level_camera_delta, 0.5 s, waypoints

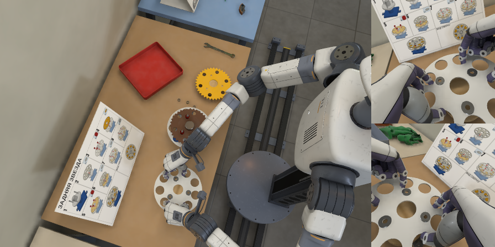R 2 1238 226, 8 94 -33, -98 0 -22, 33, tips 14 13 125, 15 79 125, 6 45 63, -10 43 56, -22 42 51. L 8 1238 114, 5 94 34, 99 0 -14, 33, tips 15 -14 125, 15 -78 125, 6 -45 63, -10 -42 56, -22 -42 50. Base. Camera 1321, 3 94 35, 100 -4 0

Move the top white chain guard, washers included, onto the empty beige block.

R500551502500501500485t499512499i501488499m500499500r500499500l500500500 L500550500501500501486t500488499i502512499m500500500r500500500l501501501 B500500500
